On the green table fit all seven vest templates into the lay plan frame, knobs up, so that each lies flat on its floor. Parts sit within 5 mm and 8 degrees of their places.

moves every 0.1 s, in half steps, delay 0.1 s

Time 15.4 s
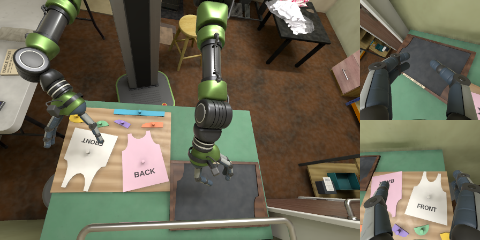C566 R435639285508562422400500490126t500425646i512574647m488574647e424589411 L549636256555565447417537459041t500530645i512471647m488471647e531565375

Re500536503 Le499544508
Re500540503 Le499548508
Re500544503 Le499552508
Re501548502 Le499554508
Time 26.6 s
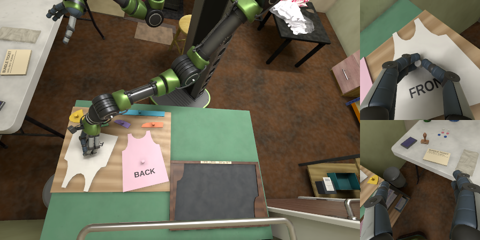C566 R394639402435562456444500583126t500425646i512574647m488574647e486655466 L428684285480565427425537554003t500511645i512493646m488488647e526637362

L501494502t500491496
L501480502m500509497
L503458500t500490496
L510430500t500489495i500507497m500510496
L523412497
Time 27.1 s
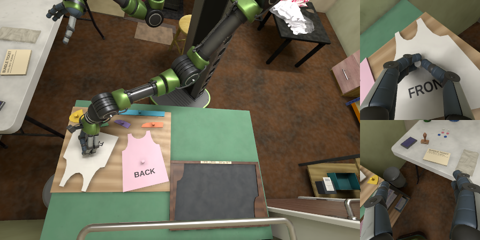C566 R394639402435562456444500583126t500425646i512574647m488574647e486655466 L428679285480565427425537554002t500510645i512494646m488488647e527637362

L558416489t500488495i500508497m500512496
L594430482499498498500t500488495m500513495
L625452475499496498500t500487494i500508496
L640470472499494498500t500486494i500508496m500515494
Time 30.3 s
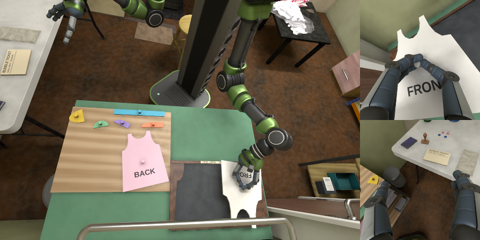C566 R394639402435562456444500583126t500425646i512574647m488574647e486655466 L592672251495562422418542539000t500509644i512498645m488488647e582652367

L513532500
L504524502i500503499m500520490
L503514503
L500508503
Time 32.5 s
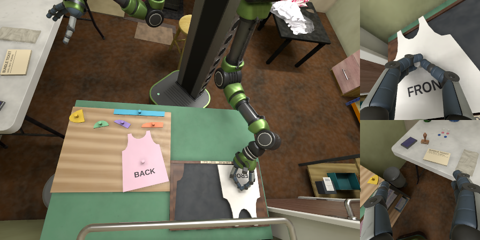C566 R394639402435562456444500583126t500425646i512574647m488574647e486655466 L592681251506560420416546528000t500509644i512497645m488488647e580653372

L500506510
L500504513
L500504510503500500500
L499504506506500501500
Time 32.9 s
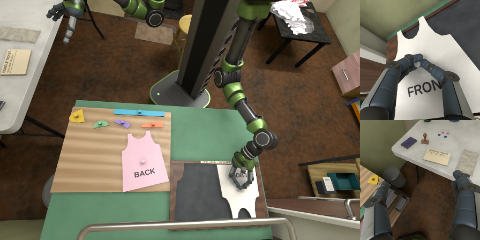C566 R394639402435562456444500583126t500425646i512574647m488574647e486655466 L592682252507559420416546528000t500509644i512497645m488488647e579654374

L501504502508500501500
L503504500508500501500
L508502501
L511500501
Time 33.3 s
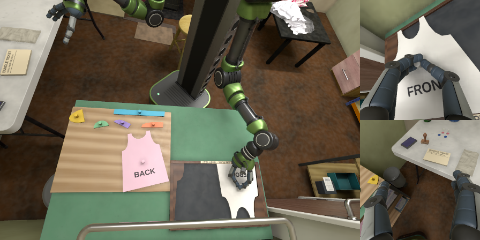C566 R394639402435562456444500583126t500425646i512574647m488574647e486655466 L592683252506563422416545530000t500509644i512497645m488488647e580653372

hold
L508498501
hold
hold
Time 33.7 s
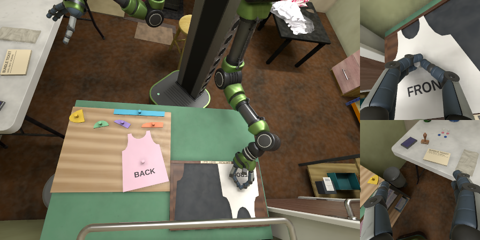C566 R394639402435562456444500583126t500425646i512574647m488574647e486655466 L594684252506563423416545530000t500509644i512497645m488488647e580653371

hold
Lt500494497i500501500m500511495
L501496502t500501500i500501500m500501500
L501494502t500501500i500498500m500499500
L501492502t500502500i500496500m500497500
L501490502t500503500i500495500m500496500
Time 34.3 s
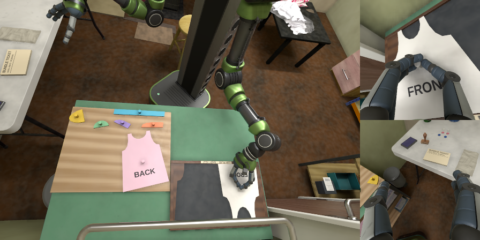C566 R394639402435562456444500583126t500425646i512574647m488574647e486655466 L594683252506563423416545530002t500511645i512497645m488486647e580653371

L501486502t500508500i500485501m500492499
L500474503t500519500i500476501m500484499
L497458503t500516500i500480501m500489499
L484436506500502500500t500509501i500488501m500494500
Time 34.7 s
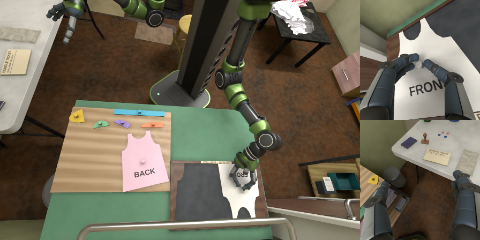C566 R394639402435562456444500583126t500425646i512574647m488574647e486655466 L594681252506563423416545530027t500523645i512482646m488476646e580653371

L466422510500504500500
L432430518501506502500
L398446524501510502500t500499500
L372466530501512502500
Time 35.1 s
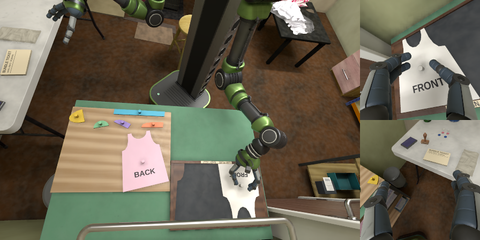C566 R394639402435562456444500583126t500425646i512574647m488574647e486655466 L588670253505564423416544532037t500528646i512474647m488473646e579653371

L359480533501514502500
L356490536503516503500
L356494536503516503500
L353498535503516503500
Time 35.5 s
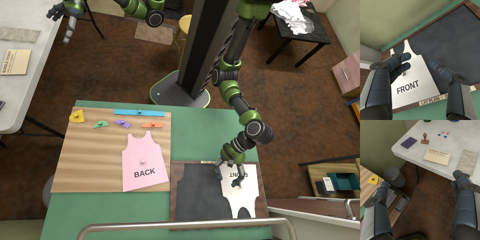C566 R394639402435562456444500583126t500425646i512574647m488574647e486655466 L566667258499565424418543538037t500528645i512474647m488473646e575654375

L355498534501516504500
L353498535501516504500
L353498535501516504500
L353498535503516503500
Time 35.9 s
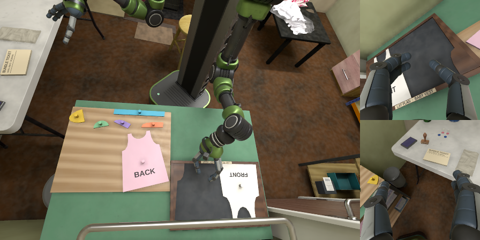C566 R394639402435562456444500583126t500425646i512574647m488574647e486655466 L540667264491565425421542546037t500528645i512474647m488473646e572655377

L355498534501514502500
L355498534501514502500
L355498534503516503500
L356500536503516503500
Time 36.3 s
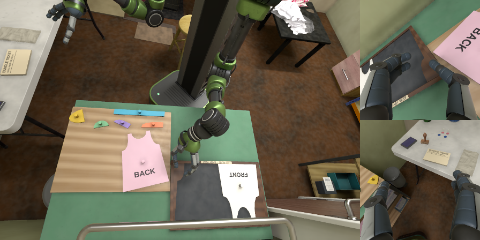C566 R394639402435562456444500583126t500425646i512574647m488574647e486655466 L520667268486566426424541551037t500528645i512474647m488473646e568654376

L360502535503516503500
L369508533503514503500
L382514530503512503500
L405524524500510503500
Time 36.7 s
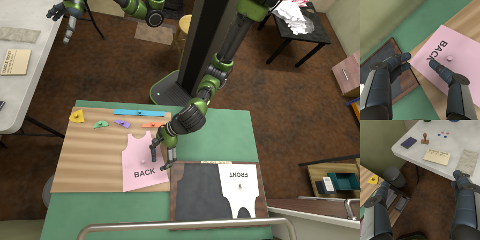C566 R394639402435562456444500583126t500425646i512574647m488574647e486655466 L496668274479567429429539558037t500528645i512474647m488473646e563653373

L427532519500508503500
L455536511
L477532506501504502500
L490524503
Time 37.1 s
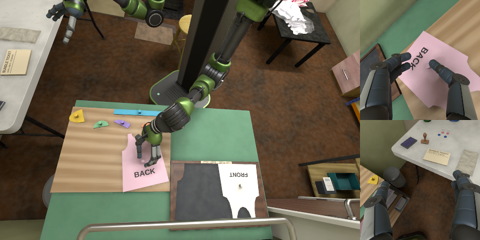C566 R394639402435562456444500583126t500425646i512574647m488574647e486655466 L486673276476567429430539560037t500528645i512474647m488473646e561653373

hold
L501504502
hold
hold
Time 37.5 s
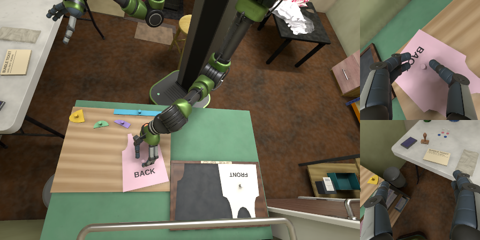C566 R394639402435562456444500583126t500425646i512574647m488574647e486655466 L486675276475567430431538561037t500528645i512474647m488473646e561653373

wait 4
L502500499
hold
hold
hold
L501498502
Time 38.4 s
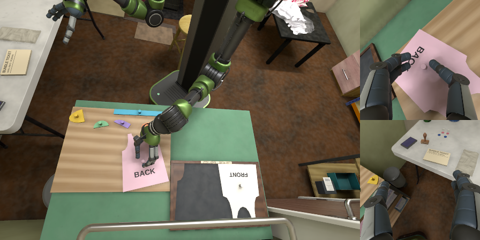C566 R394639402435562456444500583126t500425646i512574647m488574647e486655466 L486676276475567430431538561037t500528645i512474647m488473646e561653373

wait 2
L501510502498500501500t500495500i500505500m500504500
L501524504
L501536504t500495500i500505500m500504500
L501538504t500495500i500505500m500504500
L501532502t500495500i500505500m500504500
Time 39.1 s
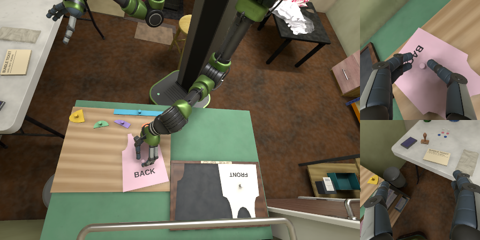C566 R394639402435562456444500583126t500425646i512574647m488574647e486655466 L486679276475566430430538561028t500523645i512479647m488477646e561653374

L501524502t500495500i500505500m500504500
L501516502t500495500i500505500m500504500
Lt500495500i500505500m500504500
L501504502t500495500i500505500m500504500
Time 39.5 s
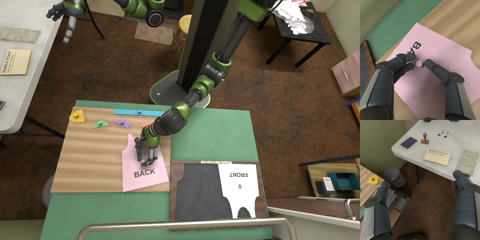C566 R394639402435562456444500583126t500425646i512574647m488574647e486655466 L486683276475566430430538561017t500517645i512484647m488481646e562653374

Lt500495500i500505500m500504500
Lt500495500i500505500m500504500
Lt500501500i500505500m500504500
Lt500502500i500505500m500505500
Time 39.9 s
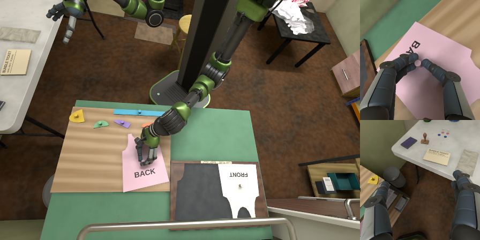C566 R394639402435562456444500583126t500425646i512574647m488574647e486655466 L486684277475566430430538561007t500512646i512490647m488486647e562653375

Li500506500m500499500
Lt500495498i500503498m500502499
Lt500488495i500507496m500507497
Lt500486494i500508495m500509496
Lt500490496i500506497m500507497
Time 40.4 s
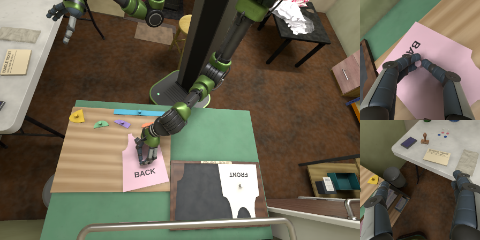C566 R394639402435562456444500583126t500425646i512574647m488574647e486655466 L486684276475566430430538561002t500510644i512494646m488487646e562653375

L501494502t500490496i500507497m500509497
L501480502
L503462500
L506436498
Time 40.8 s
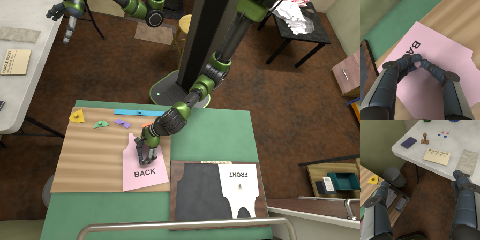C566 R394639402435562456444500583126t500425646i512574647m488574647e486655466 L486682277475566430430538561002t500510644i512494645m488487646e562653374

L515418493
L543418477500504500500t500489495m500511495
L575428459502508499500t500487495i500508497m500512495
L601448443502510499500t500486494i500509496m500514494
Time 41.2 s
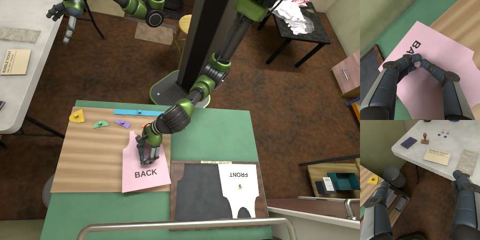C566 R394639402435562456444500583126t500425646i512574647m488574647e486655466 L491670274474567430431538562001t500509644i512494645m488487646e561653371

L616466433502512499500
L623482430502512499500
L628490429502514496500
L628494429502512496500
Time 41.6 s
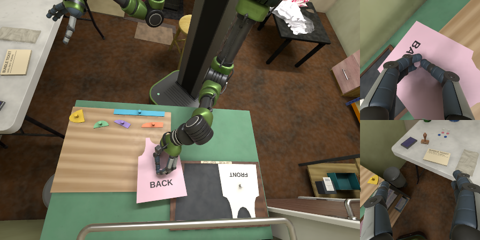C566 R394639402435562456444500583126t500425646i512574647m488574647e486655466 L509666263469567433436538567000t500509644i512495645m488487646e564651365

L628496429502512496500
L628498429503512497500
L625502431502512499500
L617508435502512499500i500507497
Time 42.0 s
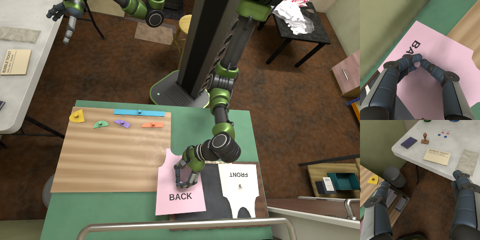C566 R394639402435562456444500583126t500425646i512574647m488574647e486655466 L530666250465569436442538572000t500509644i512496645m488487646e569648355

L605514442502510499500
L586524453500508497500
L566532464500506497500
L542538478
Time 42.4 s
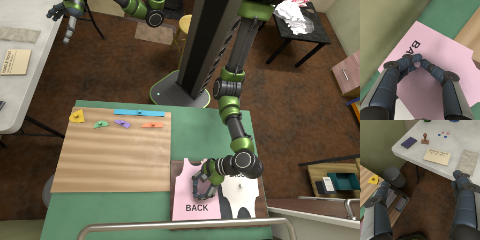C566 R394639402435562456444500583126t500425646i512574647m488574647e486655466 L543670243463569438446538575000t500509644i512496645m488487646e574645348

L522538489
L510532500
L504522502i500506497m500515493
L501514502
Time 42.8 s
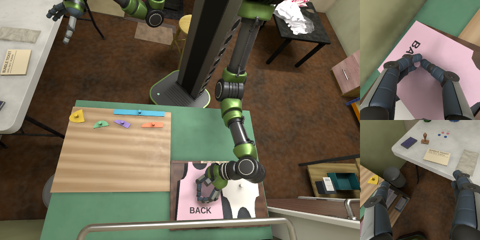C566 R394639402435562456444500583126t500425646i512574647m488574647e486655466 L545675241463570439446538575000t500509644i512496645m488487646e575645347

hold
L500504503
hold
hold
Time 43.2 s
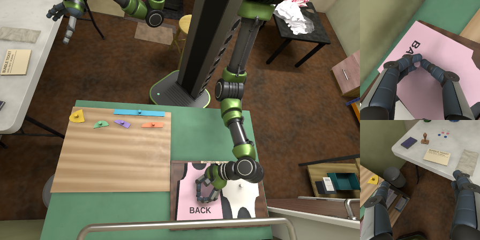C566 R394639402435562456444500583126t500425646i512574647m488574647e486655466 L545677241463570439446538575000t500509644i512496645m488487646e574645347

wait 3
Li500505498
L500496503
hold
hold
L498508507501498502500
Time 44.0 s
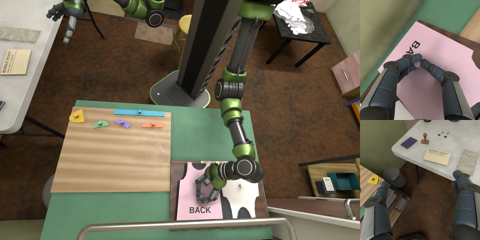C566 R394639402435562456444500583126t500425646i512574647m488574647e486655466 L545677241463570439446538575000t500509644i512495645m488487646e574645348

L496518508
L496524508501496502500
L498520504501498502500
L500516500
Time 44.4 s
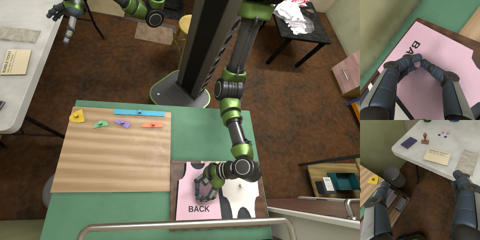C566 R394639402435562456444500583126t500425646i512574647m488574647e486655466 L545680242463570439445537575000t500509644i512495645m488487646e574645349

L500510497
L501506494
L502504493497500500500
L501504494494500499500
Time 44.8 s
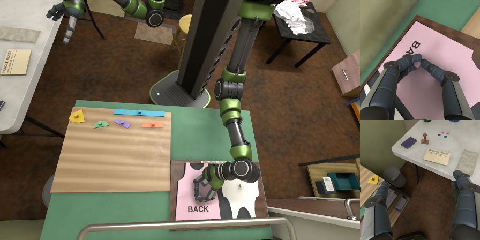C566 R394639402435562456444500583126t500425646i512574647m488574647e486655466 L545682241463570439445537575000t500509644i512495645m488487646e574645348

L500506500494500499500
L498506504493500501500
L497506505493500501500
L494504505i500504498m500516492
